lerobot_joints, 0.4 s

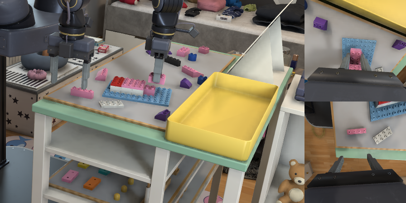R joints 19 29 -1 115 -36 34 -88, 391 -346 76, 0 0 -100, 99 14 0, 74. L joints -29 77 1 52 -20 63 55, 558 -125 69, 0 0 -100, 25 -97 0, 31. Torso joints 534. Base. Camera 1007 -1461 545, -30 88 -37, 92 36 12
{"right_j1.pos": 19.0, "right_j2.pos": 29.5, "right_j3.pos": -1.2, "right_j4.pos": 114.6, "right_j5.pos": -35.8, "right_j6.pos": 33.6, "right_j7.pos": -88.2, "right_grip.pos": 67, "left_j1.pos": -29.5, "left_j2.pos": 76.8, "left_j3.pos": 0.9, "left_j4.pos": 51.9, "left_j5.pos": -19.6, "left_j6.pos": 62.8, "left_j7.pos": 55.0, "left_grip.pos": 28, "t1.pos": 534.2, "forward.pos": 0.0, "left.pos": 0.0, "turn_left.pos": 0.0}

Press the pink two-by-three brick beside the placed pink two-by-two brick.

{"right_j1.pos": 19.0, "right_j2.pos": 29.5, "right_j3.pos": -1.2, "right_j4.pos": 114.6, "right_j5.pos": -35.8, "right_j6.pos": 33.6, "right_j7.pos": -88.2, "right_grip.pos": 67, "left_j1.pos": -30.5, "left_j2.pos": 78.2, "left_j3.pos": 0.9, "left_j4.pos": 50.0, "left_j5.pos": -19.2, "left_j6.pos": 63.0, "left_j7.pos": 56.4, "left_grip.pos": 0, "t1.pos": 534.2, "forward.pos": 0.0, "left.pos": 0.0, "turn_left.pos": 0.0}
